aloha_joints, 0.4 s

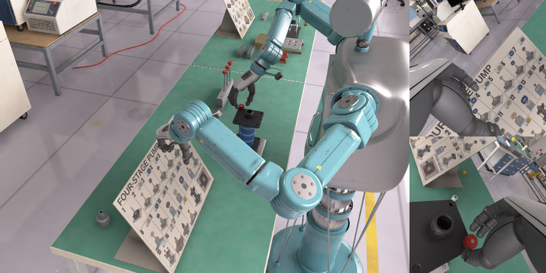R joints 118 39 -125 130 50 -47 76, 418 -98 996, 0 -1 -100, 83 55 -1, 30, tips 15 24 124, 24 70 125, 6 69 125. L joints 64 70 -37 96 88 -76 2, 506 386 1108, -5 -13 -99, -94 34 0, 44, tips 15 -6 124, 15 -87 125, 6 -44 74. Torso joints 337. Base. Camera 191 1106 1783, 24 -75 -62, -95 -30 0
[1.115, 1.223, -0.644, 1.671, 1.544, -1.333, 0.039, 0.46, 0.015, -0.006, 0.124, 0.015, -0.087, 0.125, 0.006, -0.044, 0.074, 2.067, 0.681, -2.186, 2.276, 0.874, -0.820, 1.330, 0.32, 0.015, 0.024, 0.124, 0.024, 0.070, 0.125, 0.006, 0.069, 0.125, 0.337, 0.000, 0.000, 0.000]

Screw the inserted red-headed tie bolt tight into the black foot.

[1.116, 1.222, -0.645, 1.671, 1.542, -1.333, 0.040, 0.46, 0.015, -0.006, 0.124, 0.015, -0.087, 0.125, 0.006, -0.043, 0.074, 2.190, 0.670, -2.358, 2.169, 1.164, -0.425, 0.771, 0.32, 0.015, 0.024, 0.124, 0.024, 0.070, 0.125, 0.006, 0.069, 0.125, 0.338, 0.000, 0.000, 0.000]
